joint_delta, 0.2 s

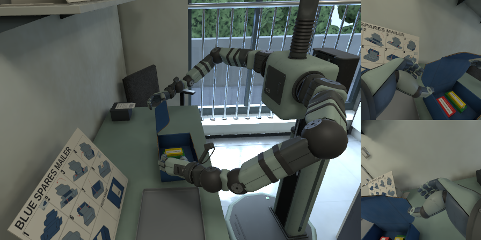R joints 90 60 56 87 -22 -14 -10, 611 -219 196, 18 95 -26, 98 -19 0, 44, tips 12 11 104, 18 68 106, 4 68 105, -11 68 102. L joints 100 58 40 87 -29 -25 -17, 569 205 188, -2 -92 -39, -99 7 -10, 44, tips 13 -11 105, 18 -68 105, 4 -68 105, -11 -68 102. Torso joints 732. Base. Camera 621 853 693, -10 -87 -48, -99 13 -2

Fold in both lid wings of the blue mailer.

R499500500499500500500499t500501500i500500500m500500500r500500500 L481514528533504607576500t500500500i500500500m500500500r501500500 B500500500
